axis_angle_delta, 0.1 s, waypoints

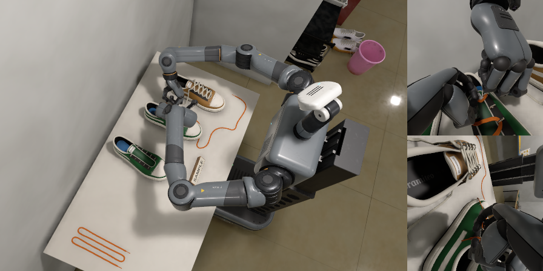R 582 -66 100, 21 59 -78, -97 6 -22, 4, tips 17 32 107, 25 61 109, 6 44 75, -13 41 66. L 577 -15 90, 8 -14 -99, -99 7 -9, 0, tips 17 -40 107, 24 -50 108, 6 -45 64, -14 -43 57. Base. Camera 324 526 1452, 3 -35 -93, -92 -38 11

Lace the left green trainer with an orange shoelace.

right position: 0.2 0.5 -1.2; rotation: 0.42 -0.61 -0.67 0.4; gripper: 0.4; thumb: 0.0 0.0 0.0; index: 0.0 0.0 0.0; middle: 0.0 0.0 0.0; ring: 0.0 0.0 -0.1
left position: 0.0 0.0 0.0; thumb: 0.1 -0.4 -0.2; index: 0.0 0.3 -0.2; middle: 0.0 0.0 0.0; ring: 0.0 0.0 0.0
base: 0.0 0.0 0.0
